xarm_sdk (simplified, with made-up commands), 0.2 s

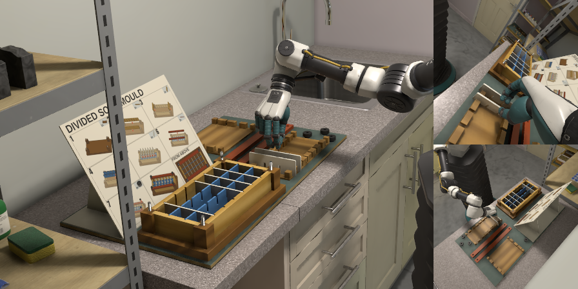R 464 -458 91, 1 4 -100, 37 93 4, 13, tips 15 33 124, 23 61 125, 7 61 125, -10 40 66, -21 39 59. Base. Camera 328 1241 815, 16 -91 -39, -99 -15 -6
arm.set_servo_cartesian([463.9, -457.9, 90.6, 177.7, 0.0, 158.3])
arm.set_gripper_position(112)
arm.move_thumb(14.6, 33.2, 124.4)
arm.move_index(23.4, 60.6, 125.0)
arm.move_middle(6.8, 61.2, 124.7)
arm.move_ring(-9.8, 40.3, 66.0)
arm.move_little(-21.1, 39.5, 59.4)
base.move(0.0, 0.0, 0.0)

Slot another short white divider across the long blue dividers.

arm.set_servo_cartesian([463.1, -458.6, 81.7, 177.7, -0.1, 157.8])
arm.set_gripper_position(113)
arm.move_thumb(14.7, 32.5, 124.5)
arm.move_index(23.5, 60.4, 125.1)
arm.move_middle(6.8, 61.5, 124.7)
arm.move_ring(-9.9, 40.2, 65.7)
arm.move_little(-20.8, 39.5, 59.5)
base.move(-0.1, 0.1, 0.0)
